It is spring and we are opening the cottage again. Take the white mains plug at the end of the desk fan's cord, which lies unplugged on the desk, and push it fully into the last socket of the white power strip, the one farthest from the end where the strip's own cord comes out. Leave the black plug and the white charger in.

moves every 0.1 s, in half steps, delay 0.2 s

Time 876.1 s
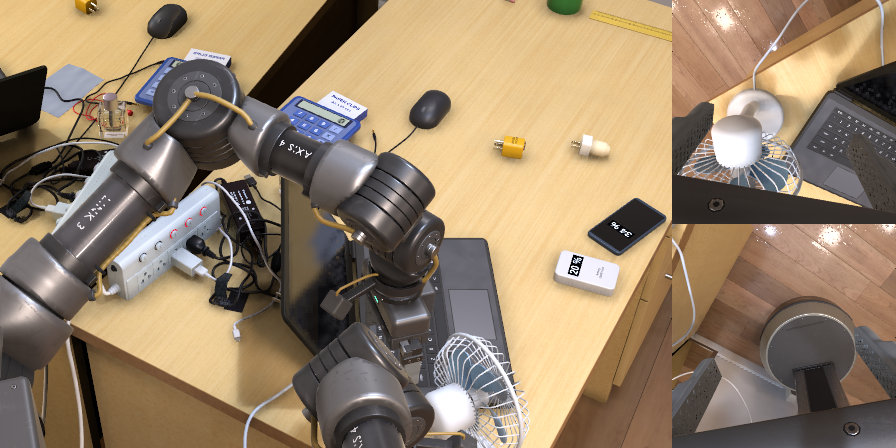C543 R522770416500600500531500405110e523684355 L528770476500600500468500595110e472694499

hold
R500496500 L500496500
R500486500e500488500 L500486500e500488500
R500474500e500474500 L499474498e500474500
R499462498e500462500 L499462498e500462500
R497452499e497454499 L499452498e499456498
R498448501e497452499 L500448500e499452498
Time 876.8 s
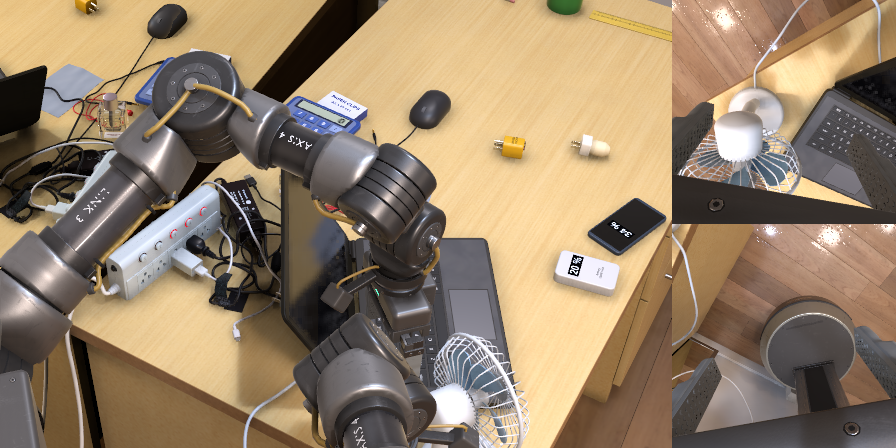C543 R522765416500600500531500405110e522679354 L528765476500600500469500595110e472689499

R500450500e498452501 L500450500e499452498
R500456500e500456500 L500454500e500456500
R500458500e500458500 L500458500e500458500
R500458500e500458500 L500458500e500458500
R500456500e500456500 L500456500e500456500
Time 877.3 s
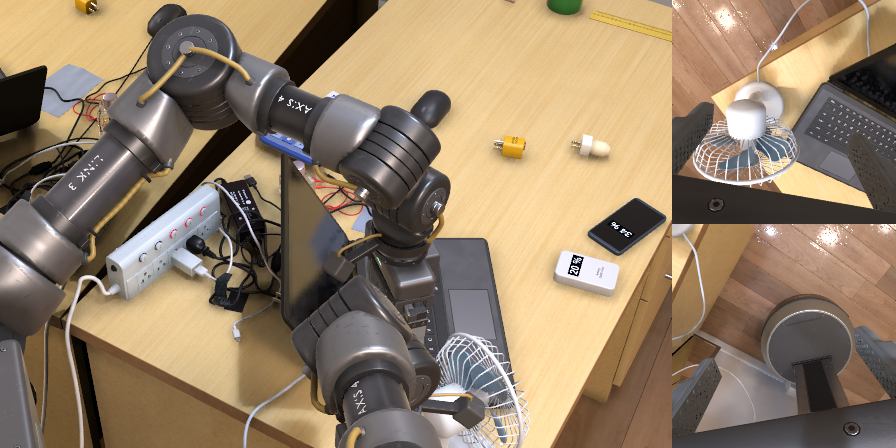C543 R522752416500600500531500405110e522667354 L528752476500600500469500595110e472677499

R500456500e500456500 L499456498e500456500
R499458498e502458499 L499458498e500458500
R499458498e500458500 L500458500e500458500
R500458500e500458500 L500458500e500458500
R500458500e500458500 L500458500e500458500
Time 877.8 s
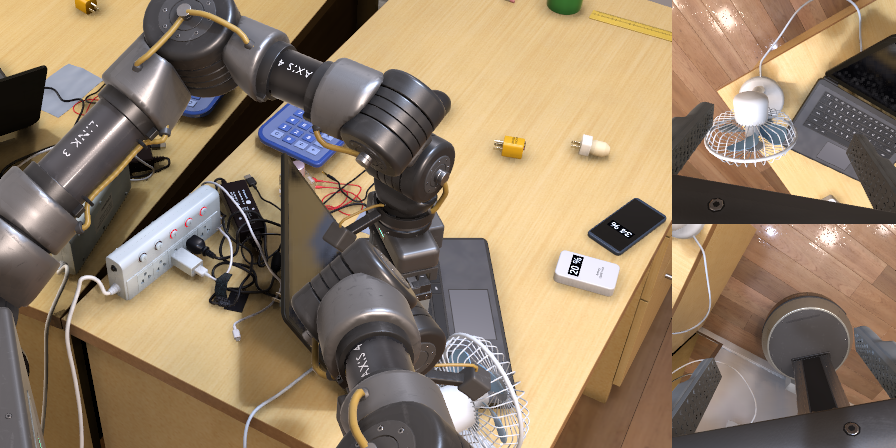C543 R522740416500600500531500405110e522656354 L528740476500600500469500595110e472665499

R500458500e500460500 L500458500e500458500
R500462500e502462499 L500462500e501462502
R500472500e505466502 L500470500e501466504
R500484500e505478502 L500484500e501478504
hold
